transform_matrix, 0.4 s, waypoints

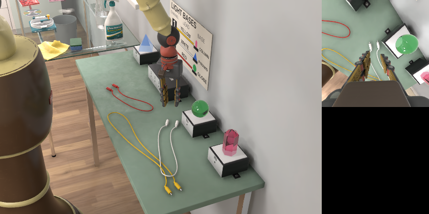R 660 50 131, 5 -3 -100, 92 -39 6, 35. Base. Camera 505 -1249 1026, 7 81 -58, 100 -8 1
matrix: 0.389 0.920 0.052 0.660 0.921 -0.387 -0.032 0.050 -0.009 0.060 -0.998 0.131; gripper: 0.035
base: 0.000 0.000 0.000

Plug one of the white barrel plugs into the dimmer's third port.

matrix: 0.293 0.953 0.071 0.673 0.956 -0.293 -0.019 0.067 0.003 0.073 -0.997 0.104; gripper: 0.022
